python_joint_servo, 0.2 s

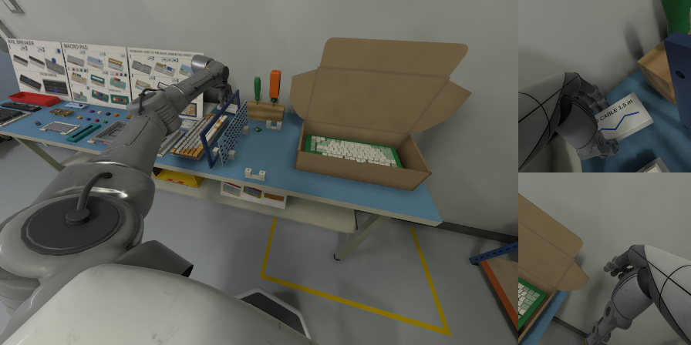R joints 95 74 -57 92 85 -74 31, 727 -331 407, 17 3 -98, 96 20 17, 104, tips 9 -10 133, 25 112 135, 6 113 135, -11 113 131. L joints 65 56 -48 45 71 -56 8, 826 575 52, 0 0 -100, -99 -12 0, 50, tips 13 -16 134, 25 -82 135, 6 -83 135, -11 -83 131. Torso joints 564. Base. Camera 127 36 481, 60 30 -74, 45 -89 0
right.servo_j([1.650, 1.292, -1.001, 1.604, 1.479, -1.296, 0.542])
right.gripper.move(0.104)
right.move_thumb(0.009, -0.010, 0.133)
right.move_index(0.025, 0.112, 0.135)
right.move_middle(0.006, 0.113, 0.135)
right.move_ring(-0.011, 0.113, 0.131)
left.servo_j([1.134, 0.976, -0.842, 0.793, 1.242, -0.985, 0.136])
left.gripper.move(0.050)
left.move_thumb(0.013, -0.016, 0.134)
left.move_index(0.025, -0.082, 0.135)
left.move_middle(0.006, -0.083, 0.135)
left.move_ring(-0.011, -0.083, 0.131)
torso.move(0.564)
base.move(0.000, 0.000, 0.000)

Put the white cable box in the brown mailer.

right.move_middle(0.007, 0.113, 0.135)
left.servo_j([1.143, 0.977, -0.840, 0.787, 1.247, -0.995, 0.129])
left.gripper.move(0.035)
left.move_thumb(0.013, -0.034, 0.131)
left.move_index(0.024, -0.071, 0.133)
left.move_middle(0.006, -0.079, 0.134)
left.move_ring(-0.011, -0.080, 0.131)
